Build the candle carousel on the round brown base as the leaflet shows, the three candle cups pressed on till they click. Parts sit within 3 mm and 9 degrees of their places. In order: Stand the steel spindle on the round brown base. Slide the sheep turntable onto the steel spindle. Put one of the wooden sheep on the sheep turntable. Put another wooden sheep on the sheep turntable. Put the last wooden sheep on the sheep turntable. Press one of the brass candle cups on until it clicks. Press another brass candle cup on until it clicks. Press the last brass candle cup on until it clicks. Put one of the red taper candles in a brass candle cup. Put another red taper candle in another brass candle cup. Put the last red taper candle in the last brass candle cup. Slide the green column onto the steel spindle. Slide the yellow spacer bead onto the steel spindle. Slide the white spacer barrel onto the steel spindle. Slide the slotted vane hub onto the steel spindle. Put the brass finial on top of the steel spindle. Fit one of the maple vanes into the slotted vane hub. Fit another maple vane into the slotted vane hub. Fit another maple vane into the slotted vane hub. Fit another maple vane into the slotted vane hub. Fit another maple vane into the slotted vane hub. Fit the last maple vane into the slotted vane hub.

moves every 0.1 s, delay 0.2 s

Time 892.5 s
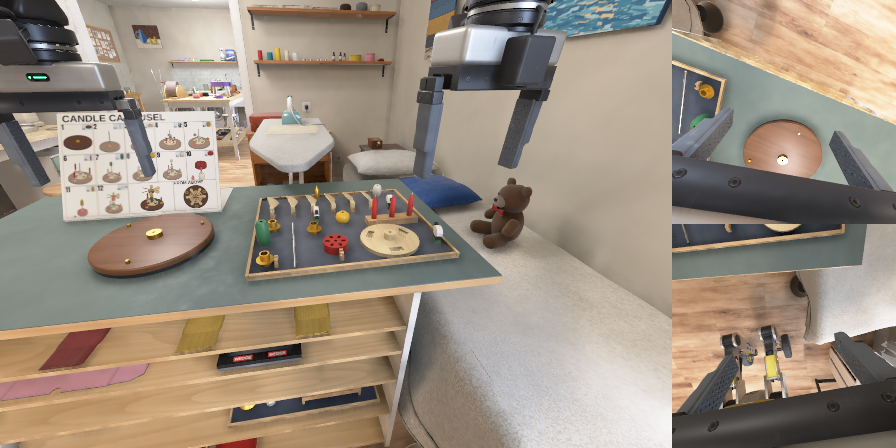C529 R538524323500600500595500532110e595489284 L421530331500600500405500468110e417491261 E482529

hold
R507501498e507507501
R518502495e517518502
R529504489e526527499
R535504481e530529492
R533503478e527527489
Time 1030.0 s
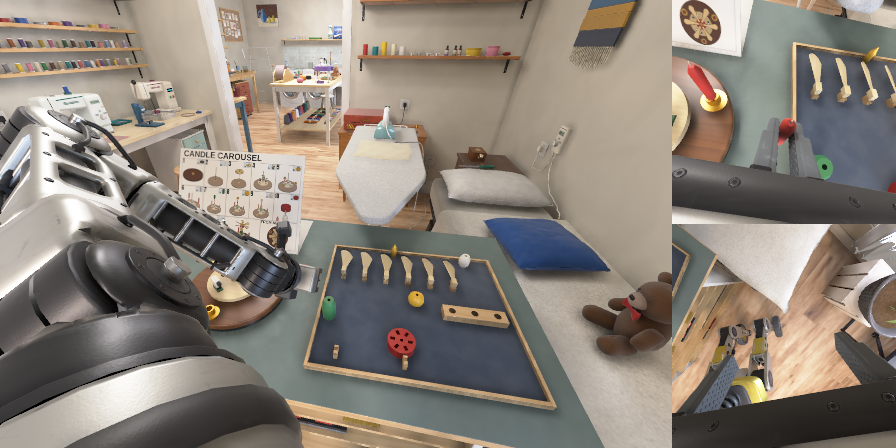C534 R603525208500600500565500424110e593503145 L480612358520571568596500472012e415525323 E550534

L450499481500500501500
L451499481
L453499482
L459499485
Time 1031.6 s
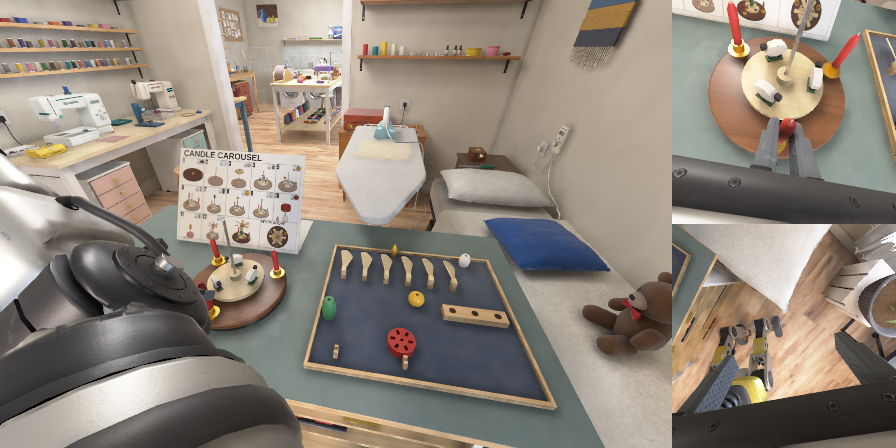C534 R603524208500600500565500424110e593503145 L429612345520571568596500472012e408502301 E550534

L501506500
L500504500
L500501500
hold
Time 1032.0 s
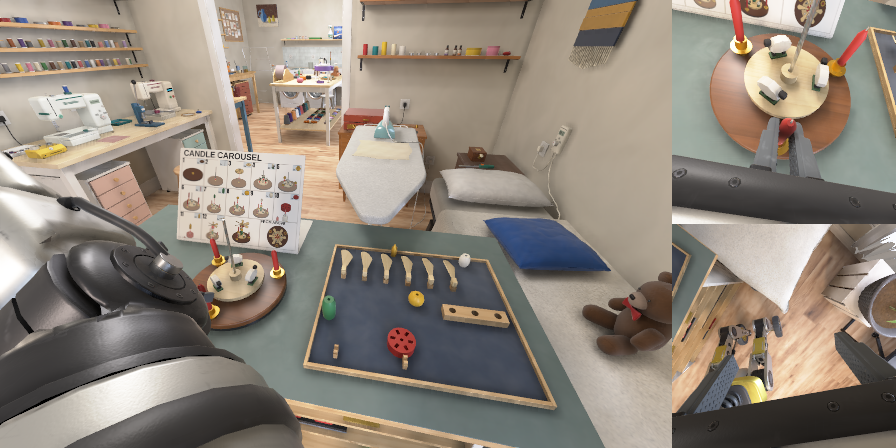C534 R603524208500600500565500424110e593503145 L429614345519571568596500472012e407504302 E550534

hold
L500502500
L500505500
L500507500
L500506500500500500514
L500504500
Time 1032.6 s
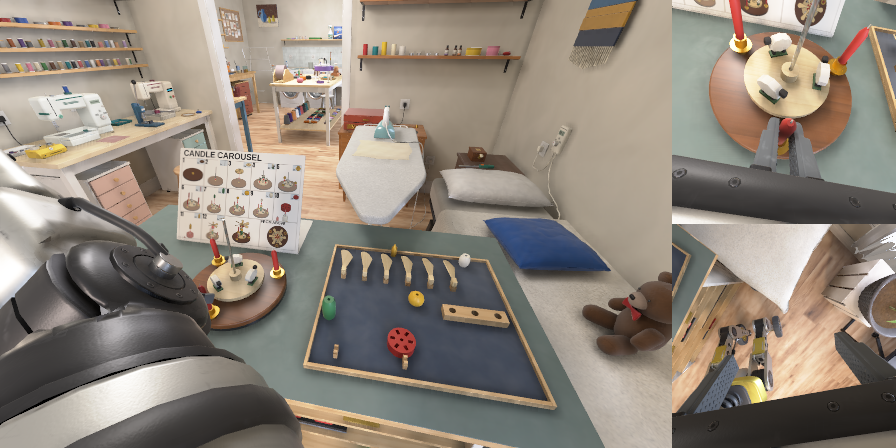C534 R603524208500600500565500424110e593503145 L429615346519571568596500472012e407506304 E550534

hold
hold
hold
hold
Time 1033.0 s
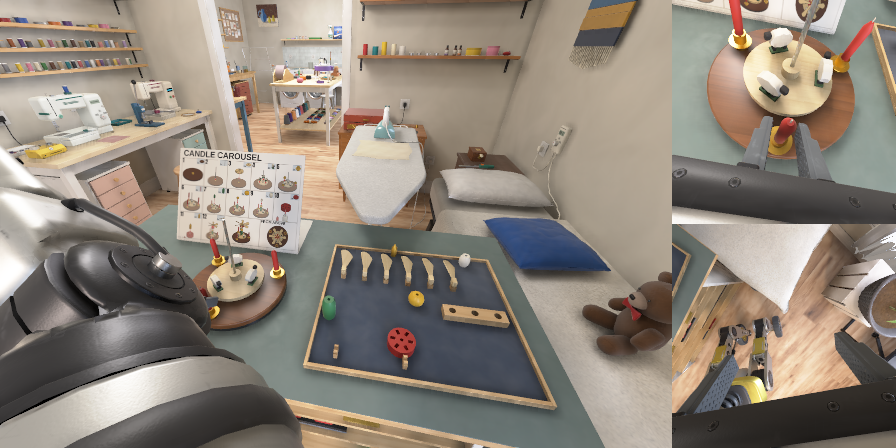C534 R603524208500600500565500424110e593503145 L429617346519571568596500472026e407507304 E550534

L500487500
L500473500500500500503
L503463499500501500500
L511461500500504500509
L530476502499510500500
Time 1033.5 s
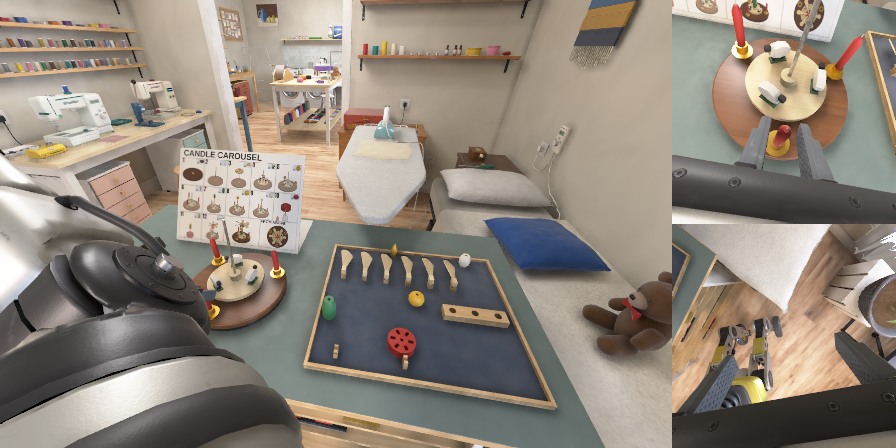C534 R603524208500600500565500424110e593503145 L430607345520571568596500472029e409498298 E550534

L548494503499515500510
L557505503500518500500
L558509502500519500505
L557510501500519500500
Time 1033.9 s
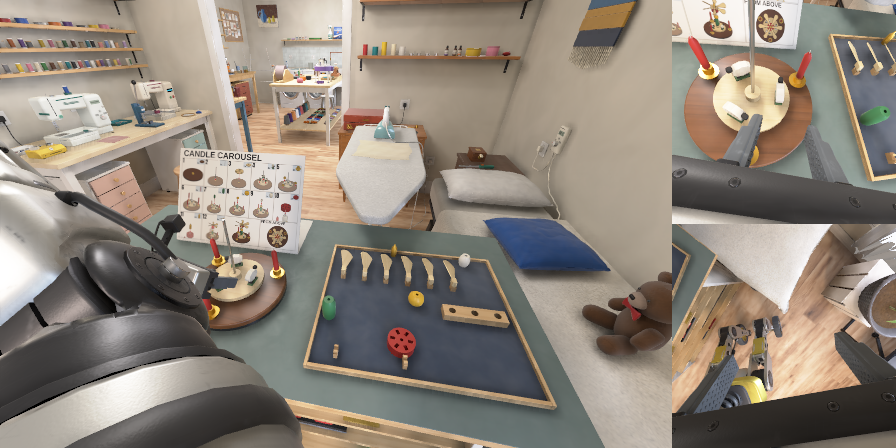C534 R603524208500600500565500424110e593503145 L447602347532571562589500454048e412494299 E550534

L557511501500519500500
L557512501499519500500
L556512501499519500500
L555513501500519500500
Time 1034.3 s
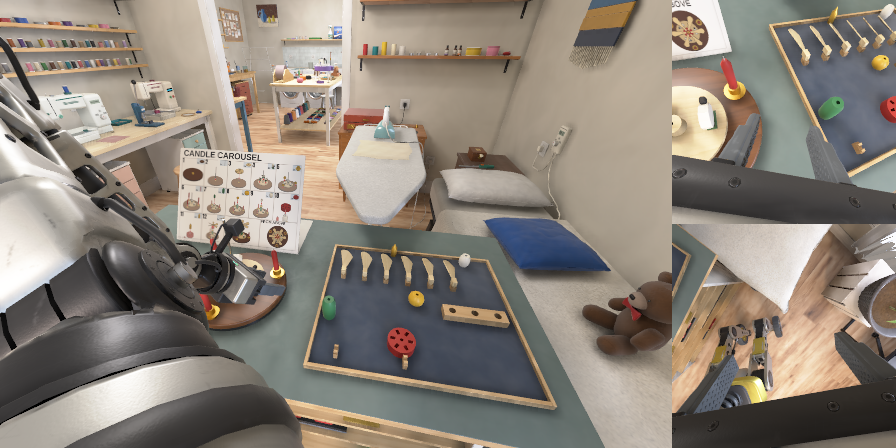C534 R603524208500600500565500424110e593503145 L472607348548572550572500431053e416502313 E550534

L552513501500518500503
L542514500500514499500
L529513500500509499500
L514508500500505500500
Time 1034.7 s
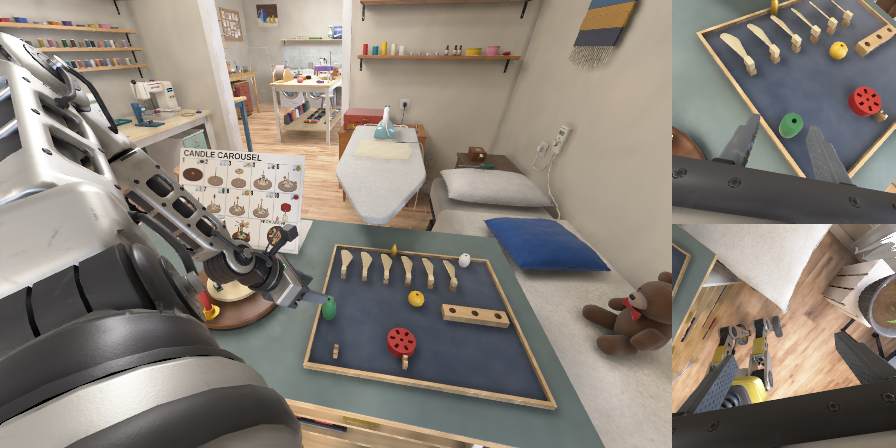C534 R603524208500600500565500424110e593503145 L493613348559572536552500415053e420514324 E550534

hold
hold
hold
L500500500
hold
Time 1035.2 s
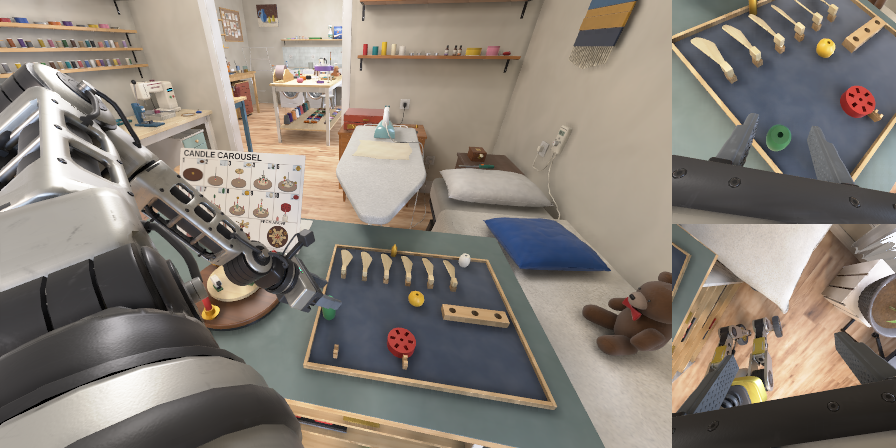C534 R603524208500600500565500424110e593503145 L497615348561572534549500413056e421517326 E550534

hold
L501509501500500500487
L501517502
L500521501
L500521500
L500518499
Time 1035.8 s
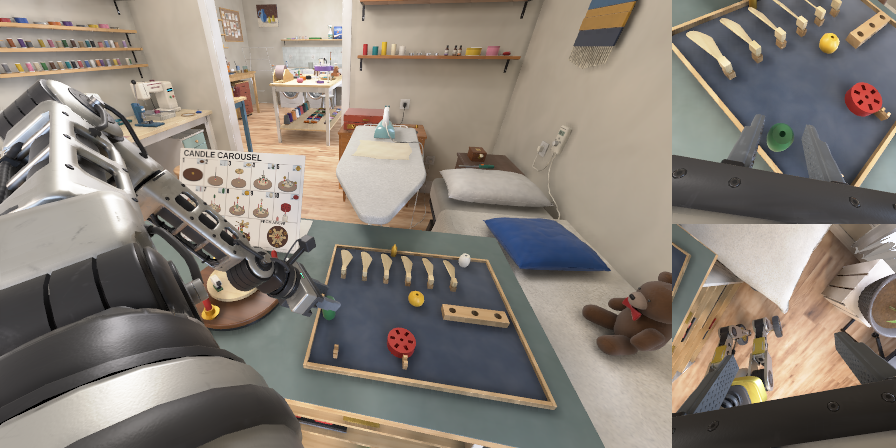C534 R603524208500600500565500424110e593503145 L497619349561572534549500413043e421521327 E550534

L500514500
L500508500
hold
hold
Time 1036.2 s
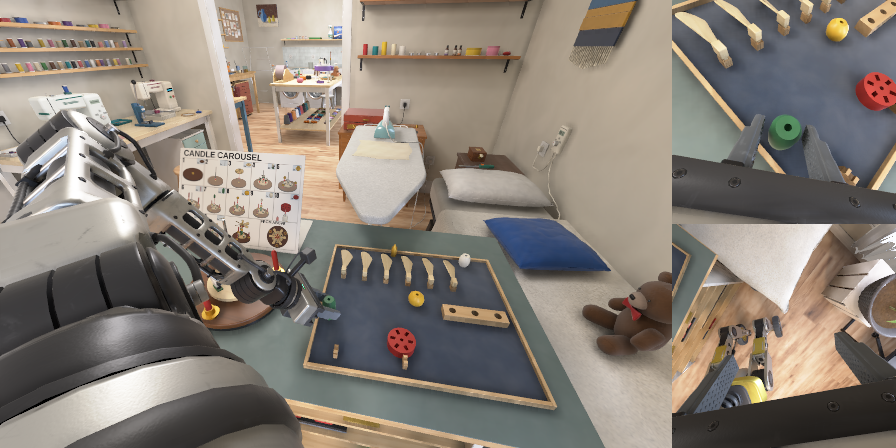C534 R603524208500600500565500424110e593503145 L498627348561572534549500413043e420530328 E550534

L500500500500500500460
L500500500500500500460
L500500500500500500467
hold
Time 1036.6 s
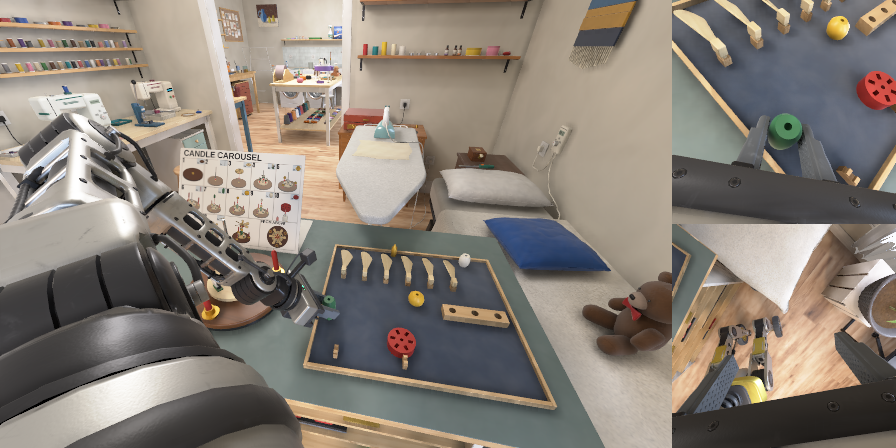C534 R603524208500600500565500424110e593503145 L497627348561572534549500413030e420530328 E550534

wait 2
L496487501
L491474502500501500500
L482469502500503500500
L475470503500504499500
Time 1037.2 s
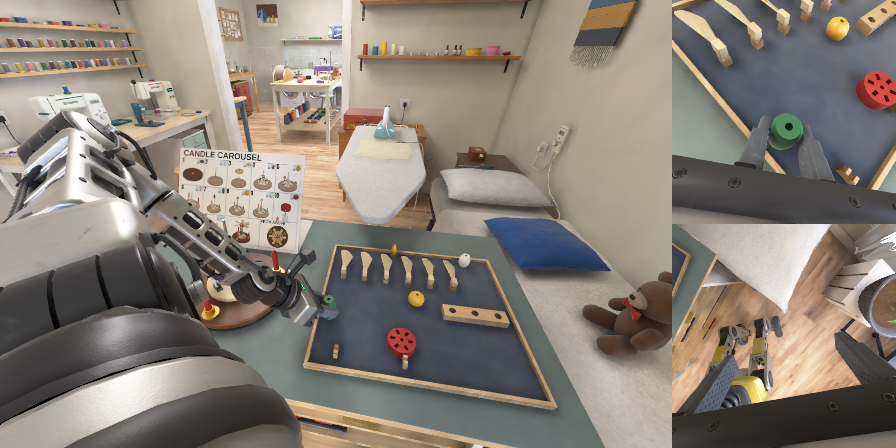C534 R603524208500600500565500424110e593503145 L496623349561572534548500413030e421523327 E550534

L475475503500503499500
L480482502500502500500
L485487502500502500500e482494478
L485489503e493490486
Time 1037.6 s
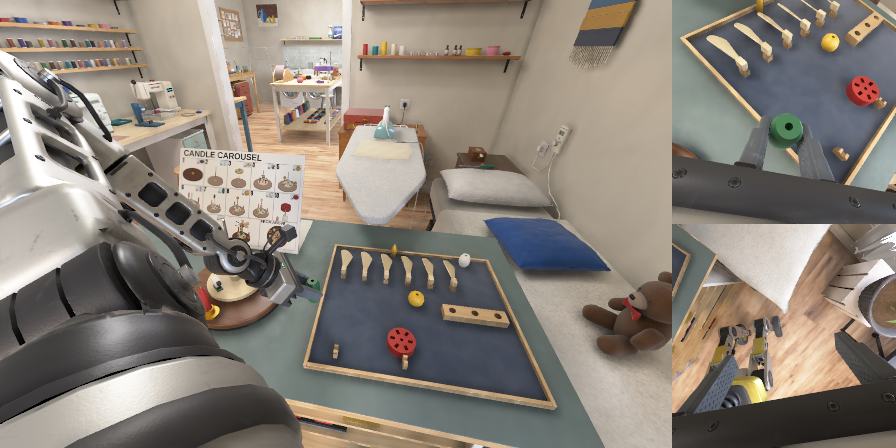C534 R603524208500600500565500424110e593503145 L487611350563571531544500410030e414512317 E550534

L485489503500501501500
L485487502500502500500
L477478503500504500500
L467470504500505500500
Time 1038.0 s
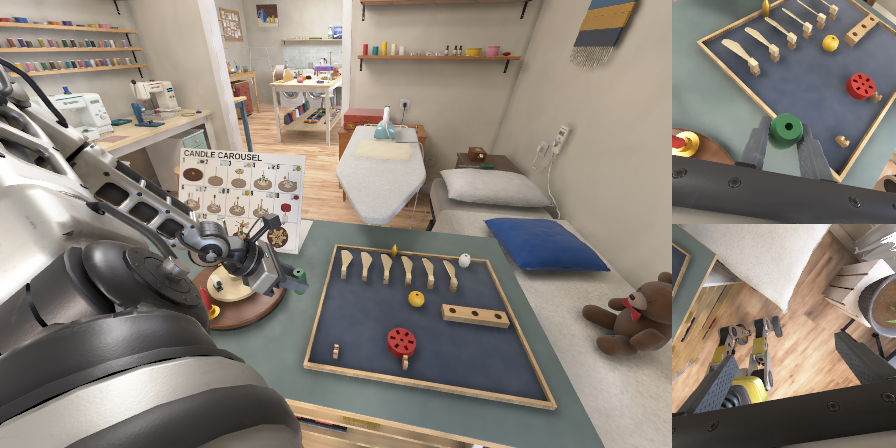C534 R603524208500600500565500424110e593503145 L480606351563572530543500409030e414504313 E550534

L464466503499506500500
L463466504499506499500
L462466505500505499500
L461467505500505499500
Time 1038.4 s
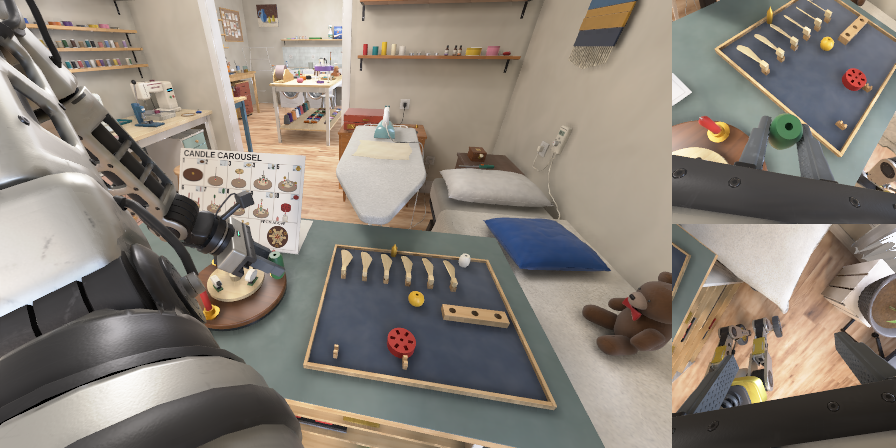C534 R603524208500600500565500424110e593503145 L466593352565572525536500407030e428486310 E550534

L461467505499505500500
L463467505499505500500
L468472504500504499500
L475479503500503499500
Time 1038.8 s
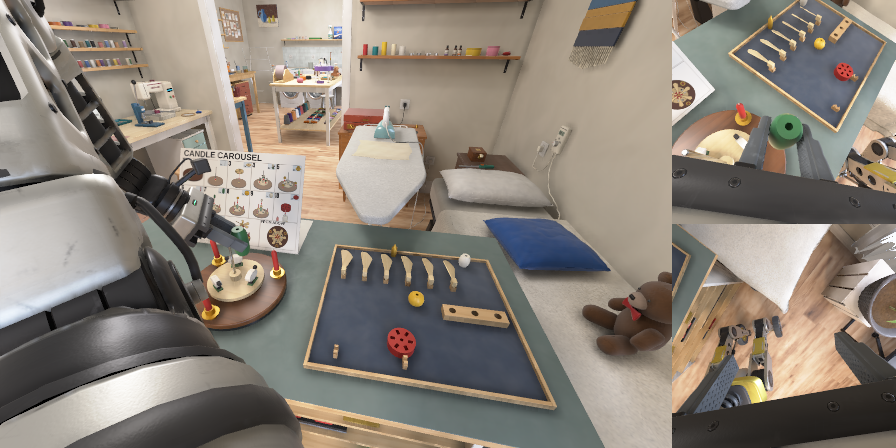C534 R603524208500600500565500424110e593503145 L449579354567572519528499404030e434480307 E550534

L486488502
hold
hold
hold
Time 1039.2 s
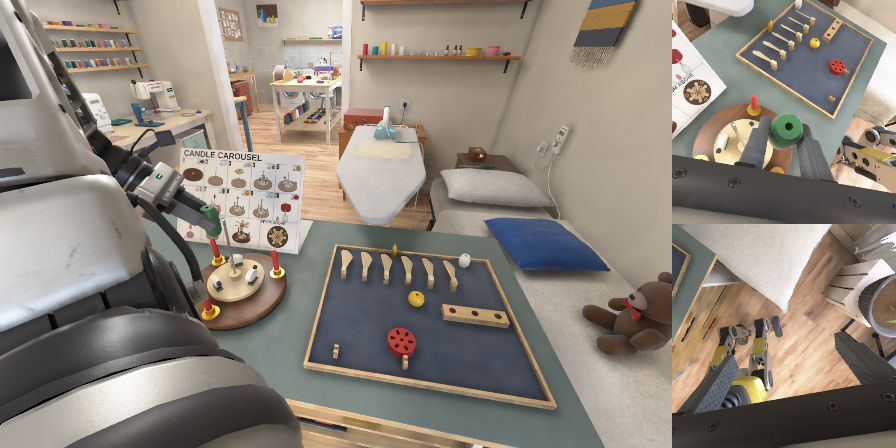C534 R603524208500600500565500424110e593503145 L441571355568571516525499403030e434479307 E550534

hold
hold
L499501510
L498501520
L498502525
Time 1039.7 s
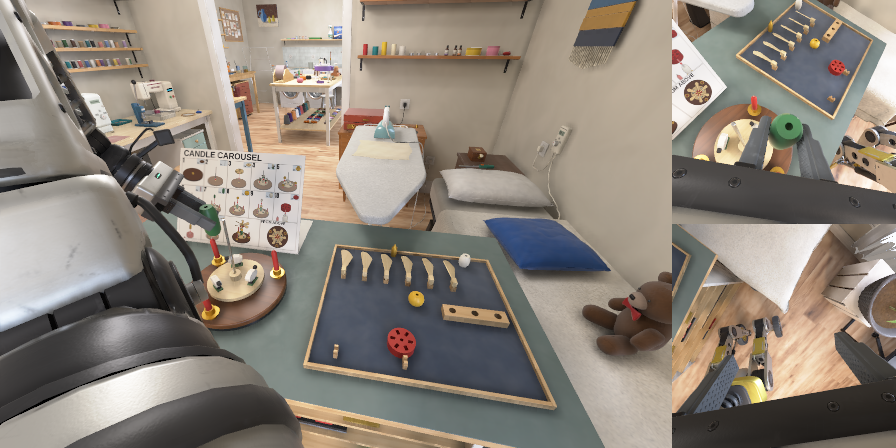C534 R603524208500600500565500424110e593503145 L441571356568571517525499403030e434480308 E550534

L498502525
L498501524
L498502522501500501500
L499503514
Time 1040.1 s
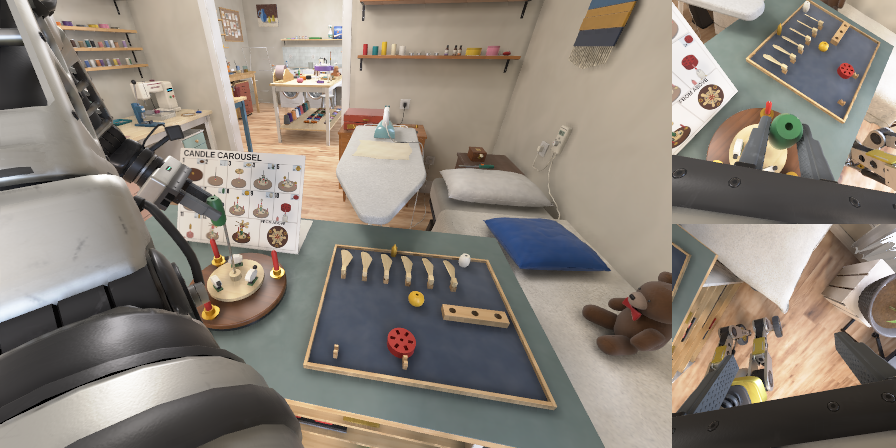C534 R603524208500600500565500424110e593503145 L440572367568571516525498403030e433485313 E550534

L499505505
L500506500
L500506500
hold
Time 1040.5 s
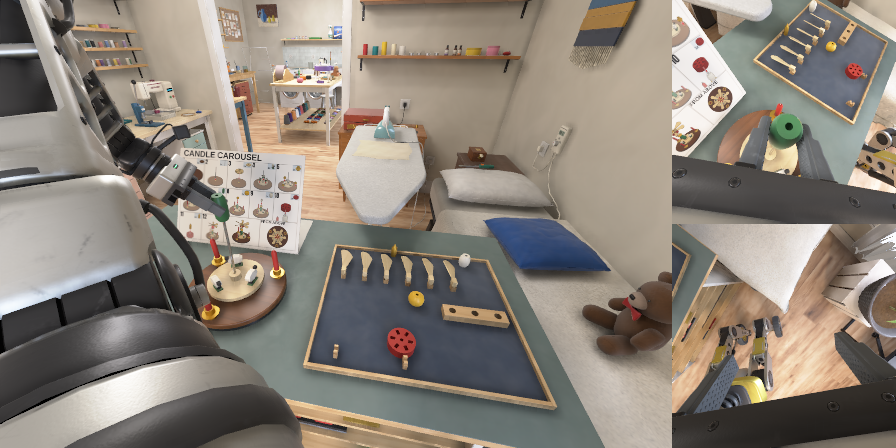C534 R603524208500600500565500424110e593503145 L439574370567572517525499403030e432487315 E550534

L500501500
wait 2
L497504498
L494510496
L495519497
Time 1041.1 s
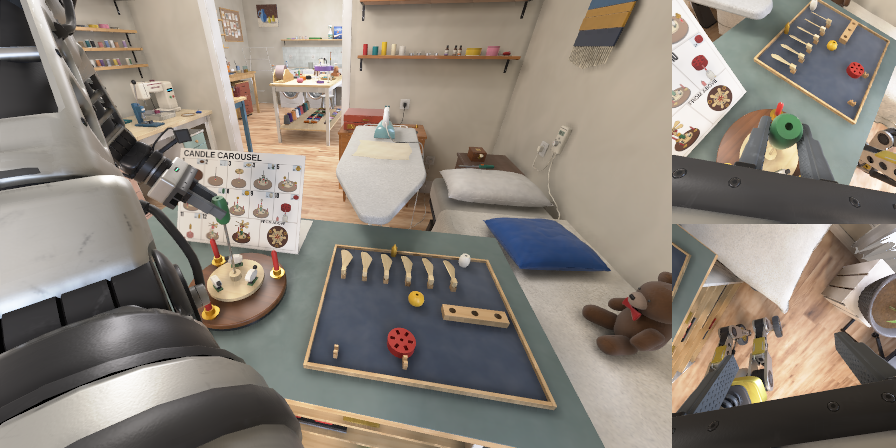C534 R603524208500600500565500424110e593503145 L439575370567572517525500403030e432488316 E550534

L497527499
L499534500
L500538500
L500539500
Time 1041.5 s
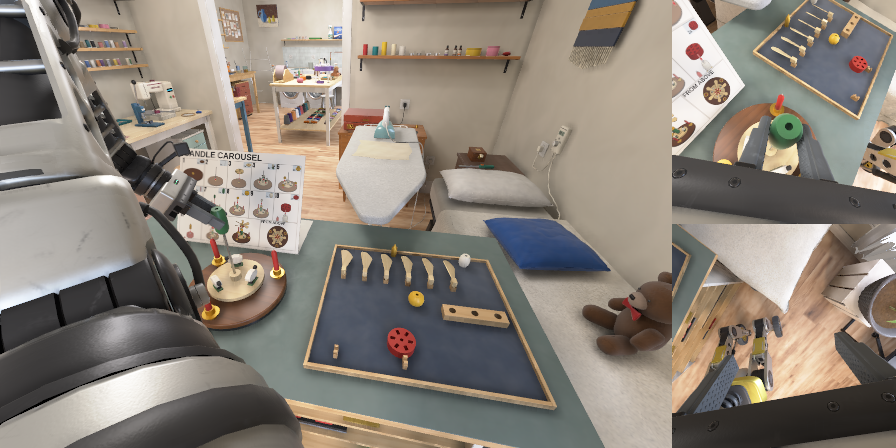C534 R603524208500600500565500424110e593503145 L437582369568572517524499403030e429492318 E550534

L500539500
L500538500
L500537500
L500531500
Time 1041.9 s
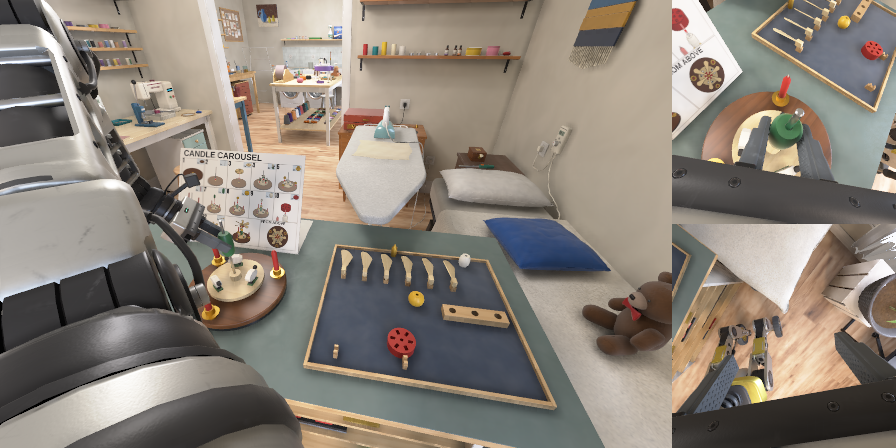C534 R603524208500600500565500424110e593503145 L437601369568572517524499403030e424506324 E550534

L500523500
L500512500
hold
hold
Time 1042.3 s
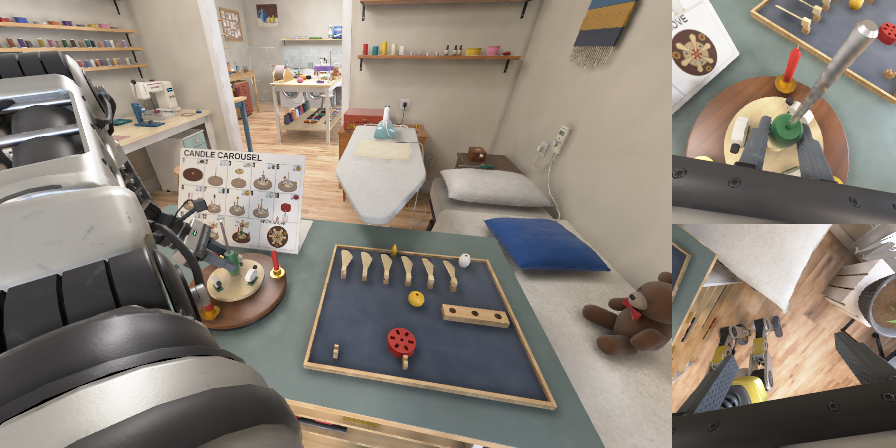C534 R603524208500600500565500424110e593503145 L437613369568572517525499403030e422514326 E550534

hold
L500501500500500500515
hold
hold
hold
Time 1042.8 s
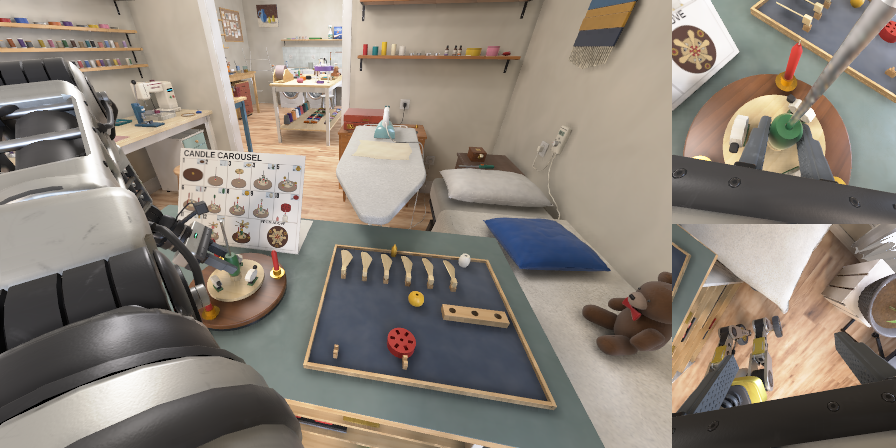C534 R603524208500600500565500424110e593503145 L437613369568572517525499403045e422514326 E550534

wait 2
L489495497
L478490494500500500504
L475485491
L479480486500500500512
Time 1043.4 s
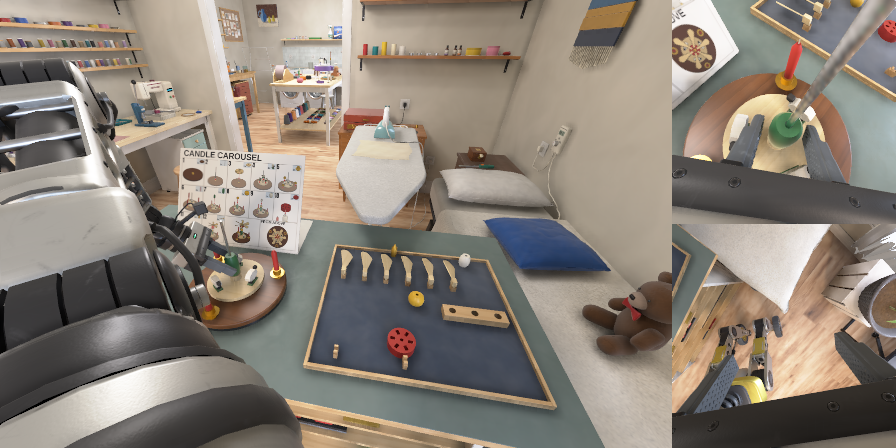C534 R603524208500600500565500424110e593503145 L434612368567572517525500403046e422513325 E550534

L490472477
L503470469e507464486
L520484467500499500500e506469486
L533502471e504480490
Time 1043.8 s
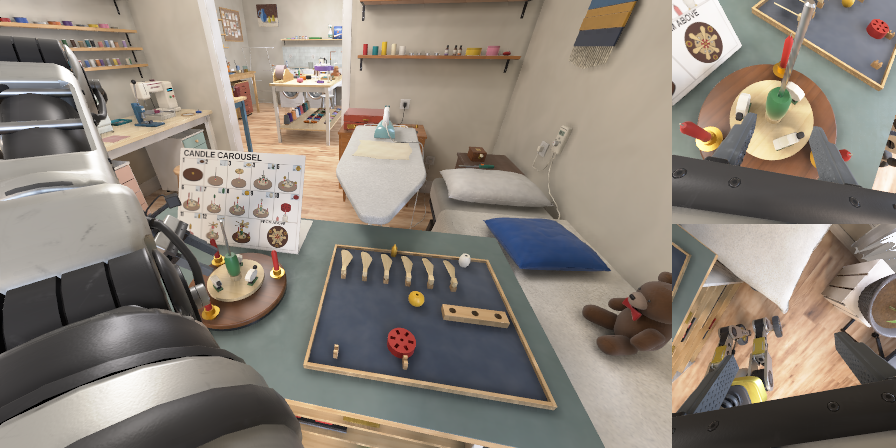C534 R603524208500600500565500424110e593503145 L428602360567572517525500403061e424503321 E550534

L544511483500499500500
L549511495500499501500
L551509502499499501500
L551508506499498501500
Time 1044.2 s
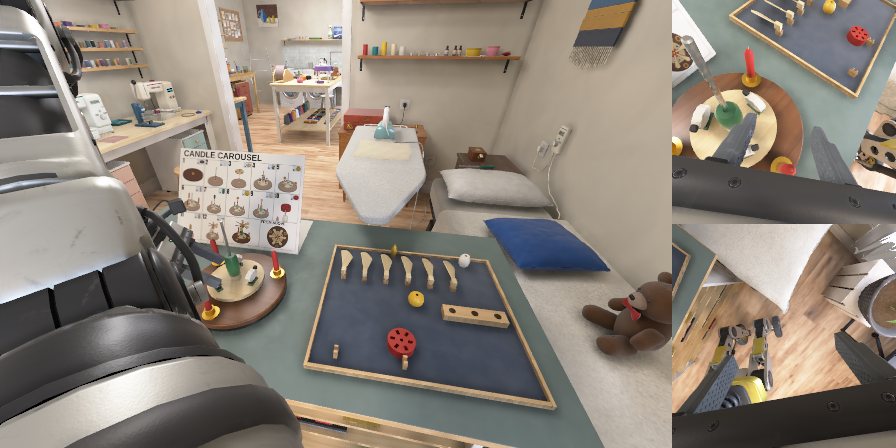C534 R603524208500600500565500424110e593503145 L443603351567572519527500404061e426497319 E550534

L551508508500498500500
L551508508500498500500
L550510511
L549511514500498501500
